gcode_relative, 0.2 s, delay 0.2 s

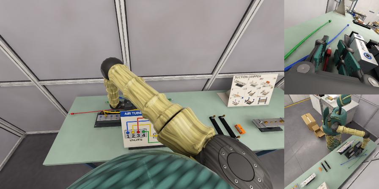R 683 -339 34, -31 -92 -25, -95 32 0, 28. Base. Head -30 46. Camera 120 -41 836, 60 -35 -72, -50 -87 0

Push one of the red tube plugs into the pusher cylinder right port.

G4 P0
